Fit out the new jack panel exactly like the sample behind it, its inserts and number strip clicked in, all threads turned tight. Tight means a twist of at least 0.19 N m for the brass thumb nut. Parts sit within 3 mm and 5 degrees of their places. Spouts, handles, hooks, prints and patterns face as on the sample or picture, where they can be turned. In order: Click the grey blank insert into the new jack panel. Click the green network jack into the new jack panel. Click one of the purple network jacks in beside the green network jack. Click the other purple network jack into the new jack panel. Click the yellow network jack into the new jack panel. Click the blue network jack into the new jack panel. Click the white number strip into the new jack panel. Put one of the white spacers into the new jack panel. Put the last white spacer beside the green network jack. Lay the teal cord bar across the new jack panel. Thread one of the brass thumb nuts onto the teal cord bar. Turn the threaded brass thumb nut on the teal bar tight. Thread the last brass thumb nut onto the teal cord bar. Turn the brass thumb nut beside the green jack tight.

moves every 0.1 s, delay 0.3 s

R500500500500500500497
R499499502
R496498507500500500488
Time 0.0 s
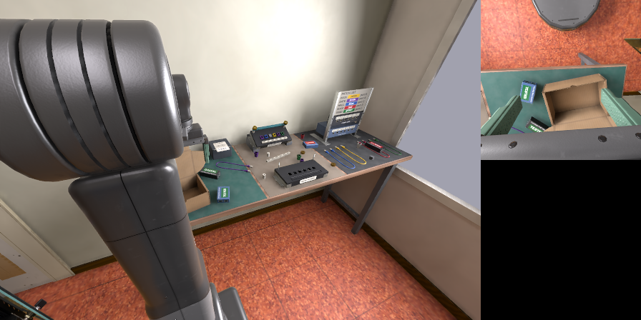C535 R458592373500600500409500459110e475512285

R492496517
R487494527500500500488
R483492537500501500500
R480490543500501500487
R478489546
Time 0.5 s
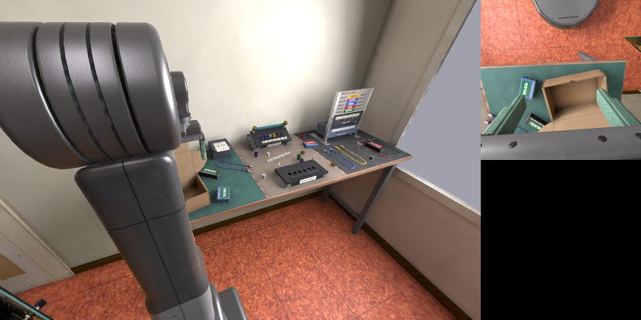C535 R455591379500600500409500460088e473512289

R478489547500501500488
R479489547
R479489546501501501488
R479489545
R479489545501501500491
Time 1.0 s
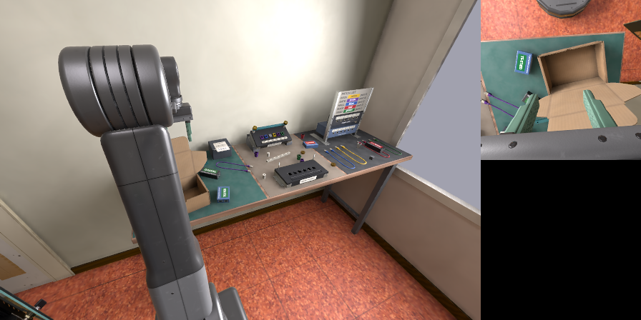C535 R444585403501600499408500461061e464517311

R480490543
R483491538500501500497
R488492528
R492495517
R496496507
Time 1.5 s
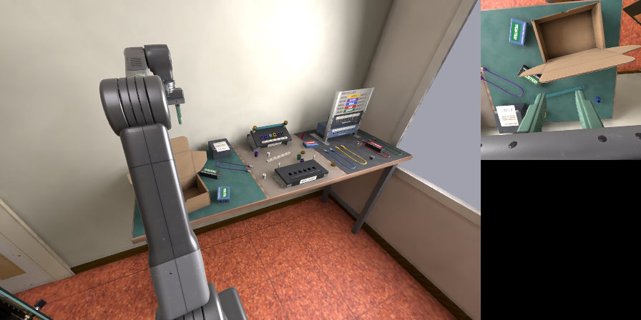C535 R432580428500600500407500463037e453530336

R499498502
hold
hold
hold
hold
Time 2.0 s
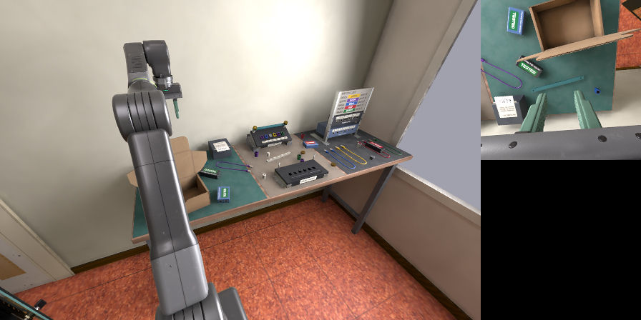C535 R429578435500600500407500463037e449540347

hold
R501498497
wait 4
B502496500
B505488499
B508480499
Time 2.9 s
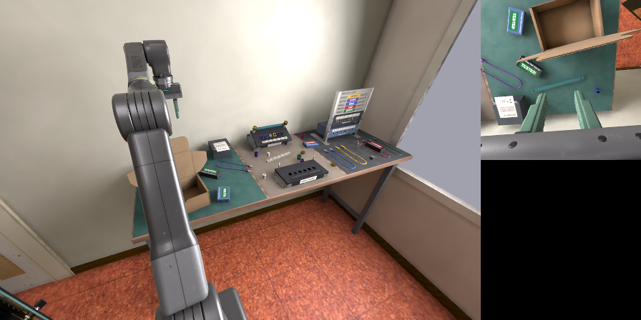C535 R429578434500600500407500463037e449540346

B511472499
B514466498
B517460497
B519454497
B521448497
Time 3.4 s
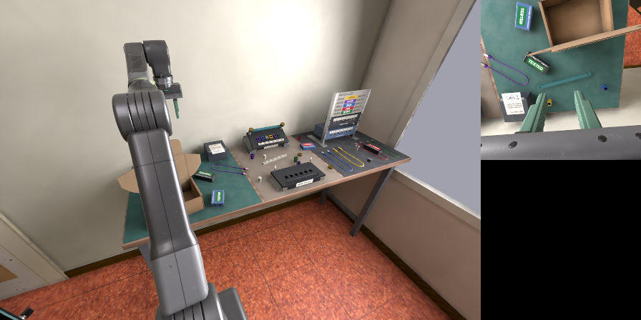C535 R429578435500600500407500463037e448540345

B522444497
B524441497
B525439497
B526437496
B526436496
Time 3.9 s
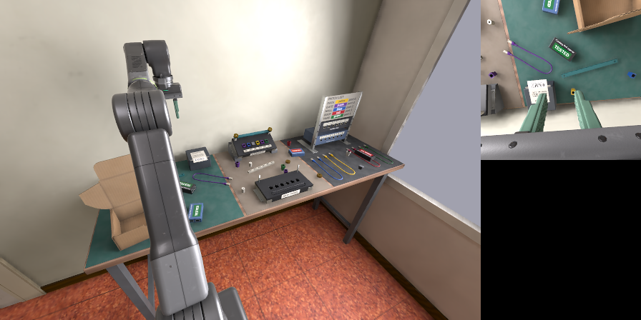C535 R429578435500600500407500463037e446540344

B526436496
B525437497
B525439497
B524442497
B522446497
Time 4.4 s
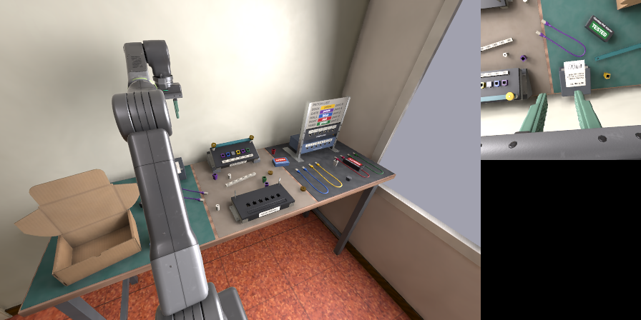C535 R429578434500600500407500463037e446540343

B519451497
B517457497
B515463498
B513469498
B510476499
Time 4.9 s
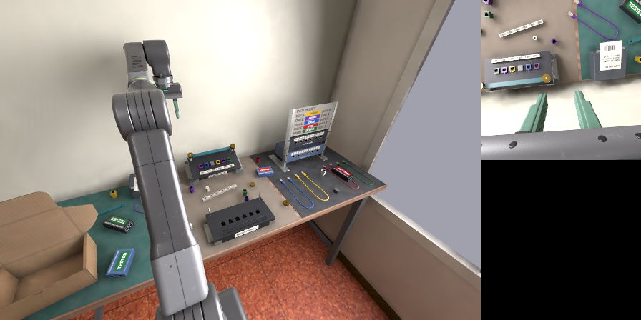C535 R429578434500600500407500463037e447539344

B507484499
B503492500
hold
hold
hold
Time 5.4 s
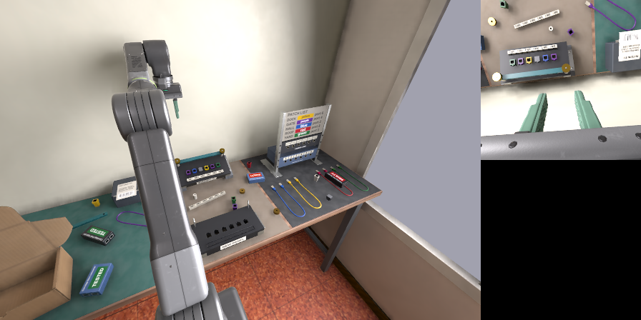C535 R429578434500600500407500463037e448539345

hold
hold
hold
hold
R504502494500504500500
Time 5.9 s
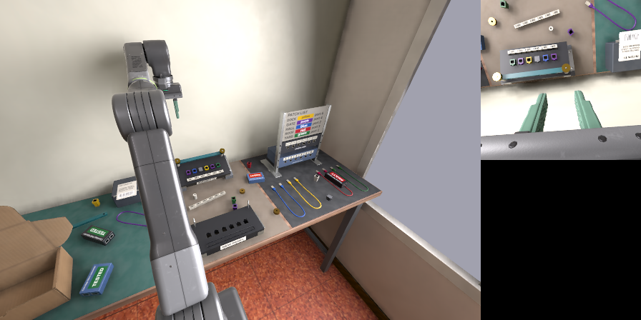C535 R429578434500600500407500463037e449540346

R508505488500509500500
R514508479500519500500
R519511472500528500500
R520512470501534500500
R519512472501537500500
R518512473500538500500
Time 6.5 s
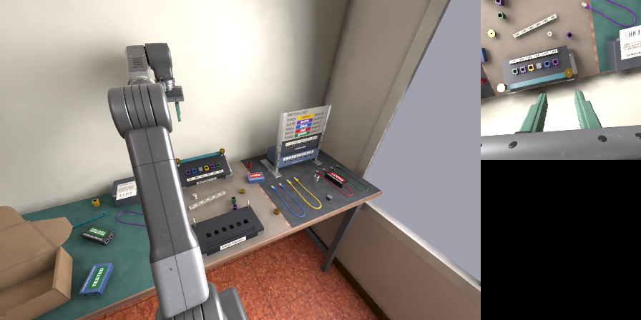C535 R433580430500600499402500478037e452534340

R518512474500539500500
R518512474500539500500
R518512473500538500500
R519513471500536500500
R519513471500532500500
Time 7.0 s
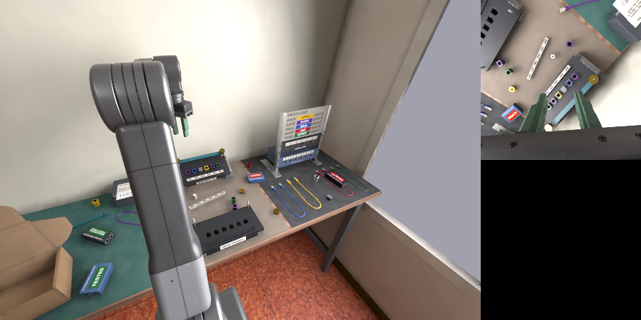C535 R443588415500600500411500546037e460523324

R516509477500522500500
R510506485500513500500
R505503492
hold
hold
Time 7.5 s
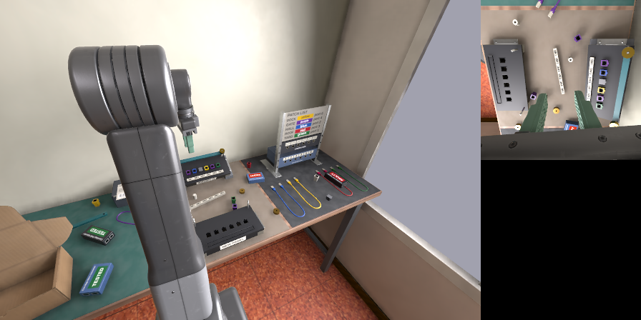C535 R453594401500600501454499589037e466517311

hold
hold
hold
R499499500
hold
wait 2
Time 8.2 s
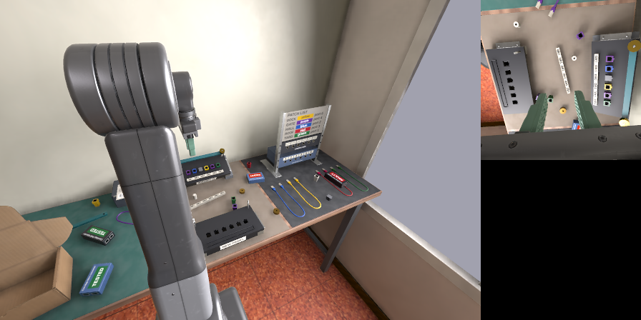C535 R454595399500600500458500591037e467516310

R506502498
R512506498
R523512498500498500500
R533519498500497500500
R541523498500496500500
R546526497500495500500
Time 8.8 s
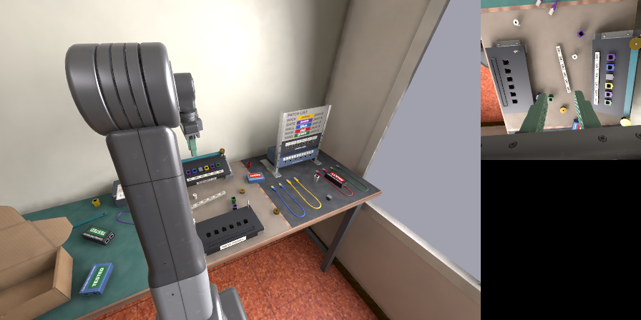C535 R456597399500600501458500591037e468516310

R548527497500495499500
R548527497500494499500
R547527497500494500500
R547527497500494500500
R548527497500493499500
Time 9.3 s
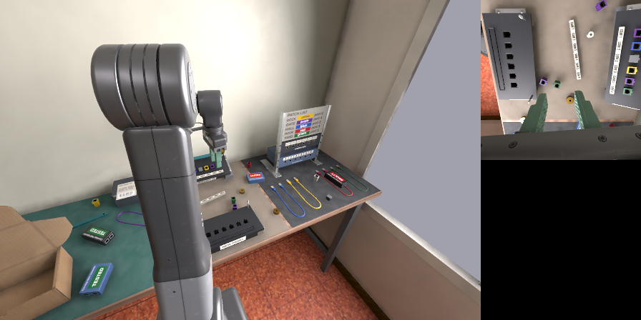C535 R479610399500600500451500587037e473517313

R548526498500493499500
R548524498500494499500
R549522499500495499500
R550520500500495500500
R551518502500496500500
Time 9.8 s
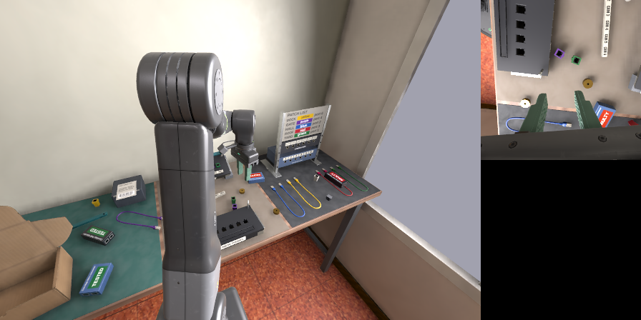C535 R505625398500600500440500580037e481520322

R552516503501496499500
R552513504501496499500
R552510506500496499500
R553507507500495499500
R553505508500494500500
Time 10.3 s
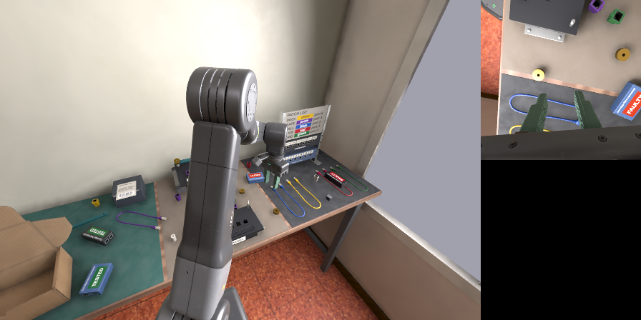C535 R533636399500600500433500574037e494527332

R553503509500494500500
R553501511500494499500
R553499511501494499500
R553499511501494499500
R553499510500494500500
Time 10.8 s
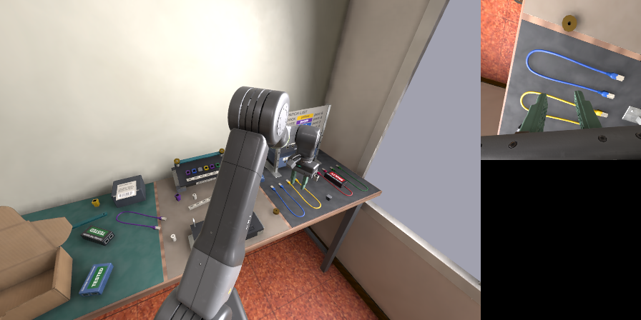C535 R563641404500600499426500567037e510538342

R553499511500495500500
R552501511501495499500
R543507509501496499500
R532512506
R516514503500499499500
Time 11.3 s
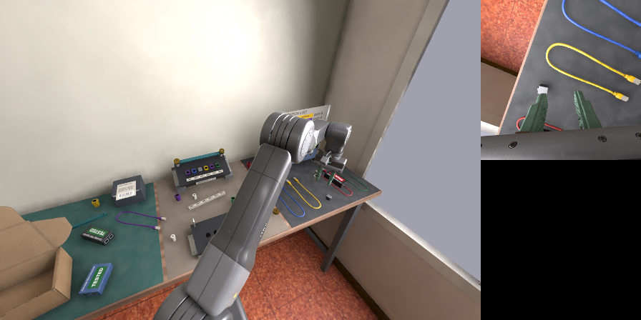C535 R593640410500600499419500558037e528555350

R504512500
R499506499
hold
hold
hold
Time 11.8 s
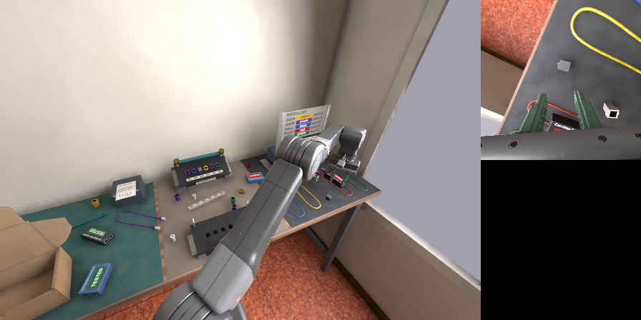C535 R607647414500600500416501555037e537571354

R496504497500504500500
R493510494500509500500
R489518490500517500500
R487522487501524500500
R488519488501520500500
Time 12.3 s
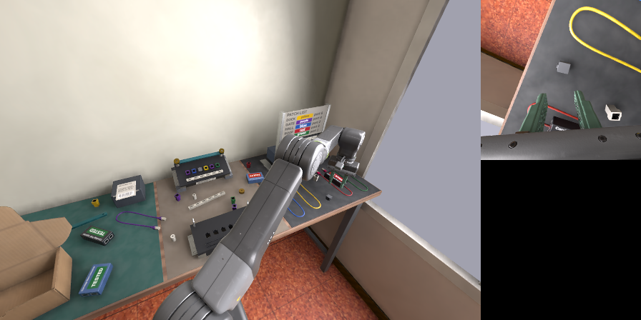C535 R606649413501600500419501558037e537570354

R492512491500512500500
R495506496500505501500
hold
R499499499500500500500
hold
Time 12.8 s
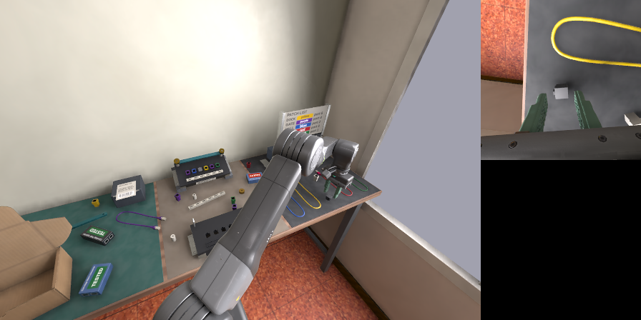C535 R601658408500600500441500580037e535565352

R500499499
R500503499
R499507499500499500500
R499509499
R499509499
hold
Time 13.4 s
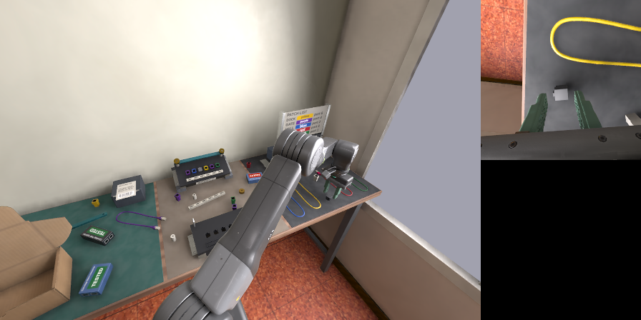C535 R601659408500600500441500581037e535566353

R499501499
R499499499500500500463
hold
hold
hold
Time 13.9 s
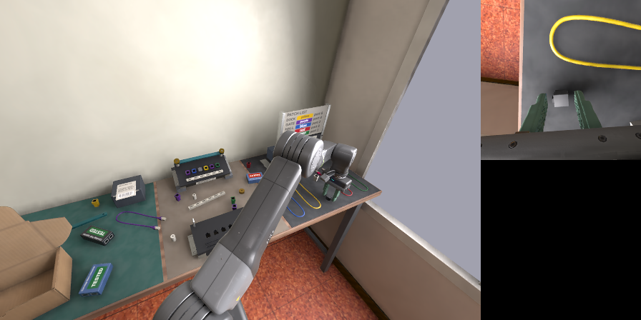C535 R601663408500600500440500580037e535567353

hold
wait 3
R500493499
R500485499
R499472499
R497460498
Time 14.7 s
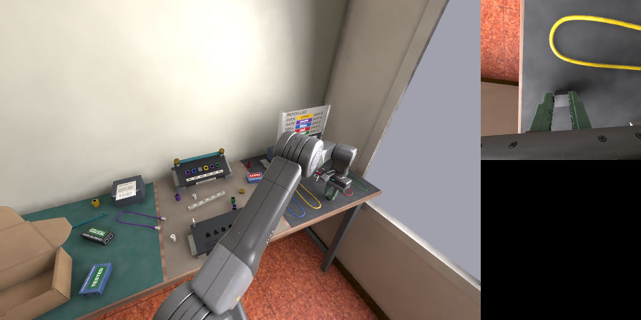C535 R601663408500600500440500580021e535567353

R490453496500498500500
R481454492500494500500
R467467486500485500500
R454483481500475500500
R448494480500469500500
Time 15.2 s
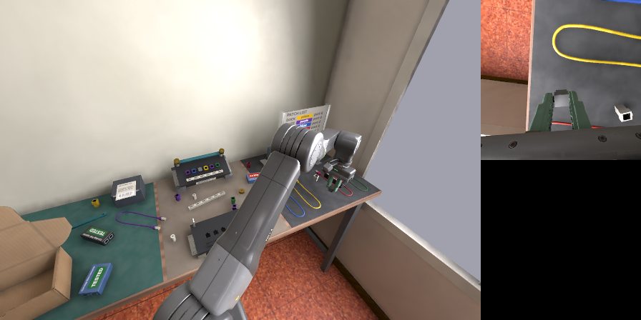C535 R599647407500600500439500579021e532559350

R448498479500466500500
R450499480500465500500
R451499481500464500500
R453499482499463500500
R455499482499463501500
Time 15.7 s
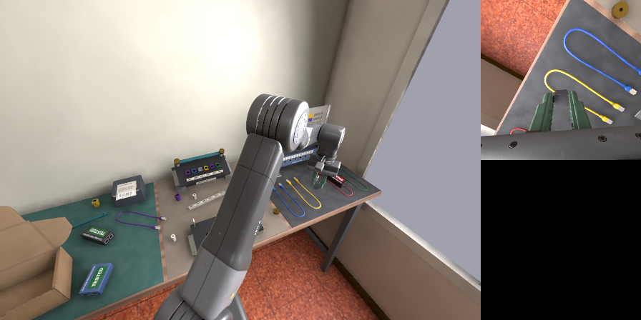C535 R576637398501600501410500543021e516538339

R456499482500463501500
R457499482500463500500
R457499483500463500500
R458499484500463500500
R458499483500463500500
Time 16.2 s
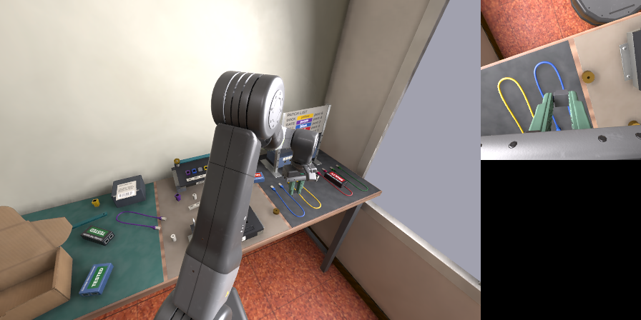C535 R550637388500600500403500474021e501527329

R456499482500463501500
R455499482500463501500
R454499482500463500500
R452500481500463500500
R450500480500464500500
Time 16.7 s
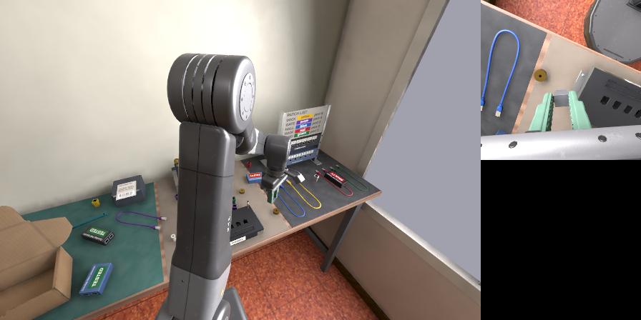C535 R527637379500600500444500417021e489519318

R449499480500466501500
R449500480499469501500
R452507481500474501500
R459515484500480501500
R475526490500490501500
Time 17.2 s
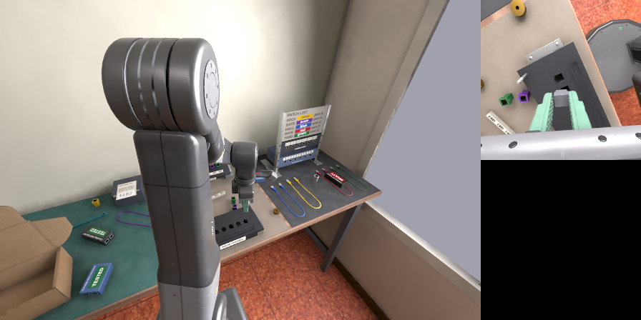C535 R501637369500600500510500401021e479515305

R490533496
R498528500500500500500
R500518500
R500508499
hold
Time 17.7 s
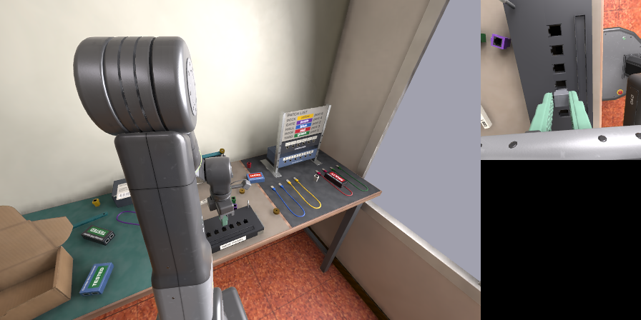C535 R484648362500600500540500408021e474515307

hold
R501502500
R501504500
R500505500
R500504500500499500500
